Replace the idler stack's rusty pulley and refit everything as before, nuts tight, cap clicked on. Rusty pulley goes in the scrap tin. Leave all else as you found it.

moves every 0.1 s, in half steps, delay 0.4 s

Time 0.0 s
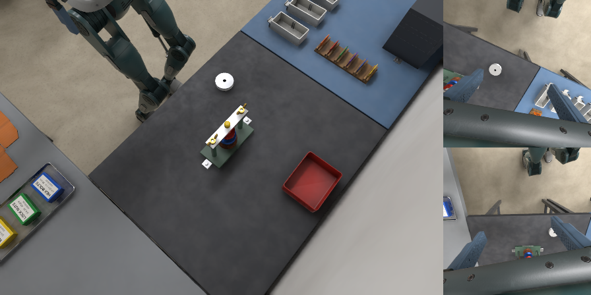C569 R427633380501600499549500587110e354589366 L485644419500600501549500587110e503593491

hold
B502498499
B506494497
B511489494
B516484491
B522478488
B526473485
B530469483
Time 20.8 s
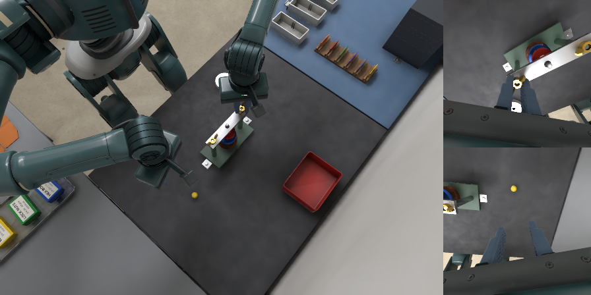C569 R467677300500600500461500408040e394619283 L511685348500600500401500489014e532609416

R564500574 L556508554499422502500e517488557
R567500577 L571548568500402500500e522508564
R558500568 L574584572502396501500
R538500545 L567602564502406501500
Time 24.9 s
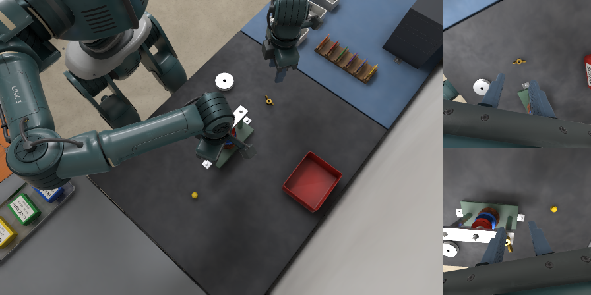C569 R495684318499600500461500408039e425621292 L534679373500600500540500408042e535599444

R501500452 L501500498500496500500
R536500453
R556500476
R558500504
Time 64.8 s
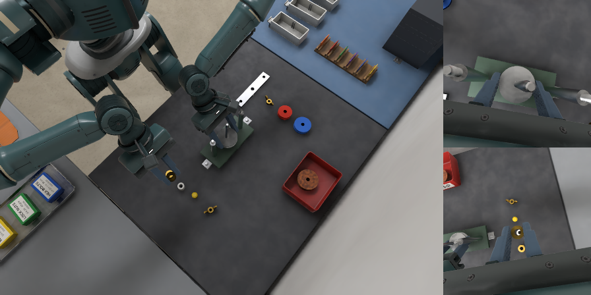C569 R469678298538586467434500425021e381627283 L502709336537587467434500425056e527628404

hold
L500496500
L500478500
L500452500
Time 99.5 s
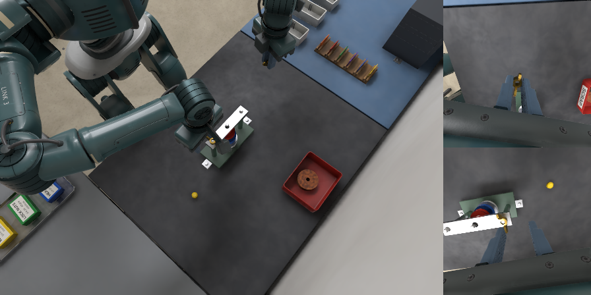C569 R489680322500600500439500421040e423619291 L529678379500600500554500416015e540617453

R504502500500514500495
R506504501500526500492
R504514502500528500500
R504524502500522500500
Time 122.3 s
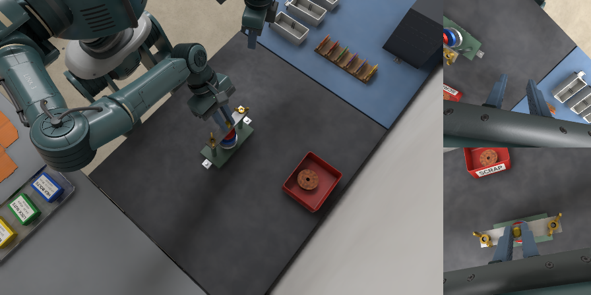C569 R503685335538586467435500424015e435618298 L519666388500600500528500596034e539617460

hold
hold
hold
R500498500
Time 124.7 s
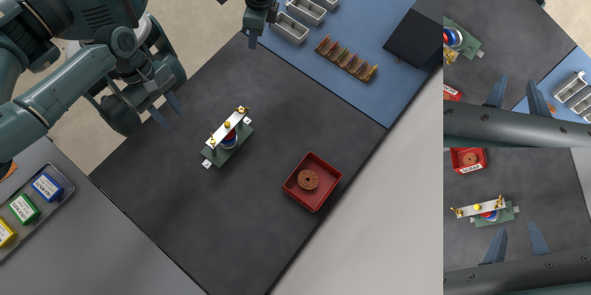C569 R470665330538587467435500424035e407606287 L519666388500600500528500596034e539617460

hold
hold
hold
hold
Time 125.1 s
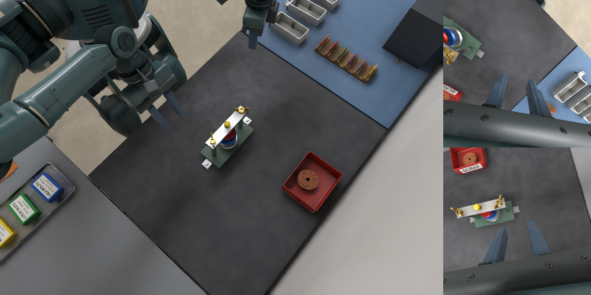C569 R470665330538587467435500424035e407606287 L519666388500600500528500596034e539617460

done
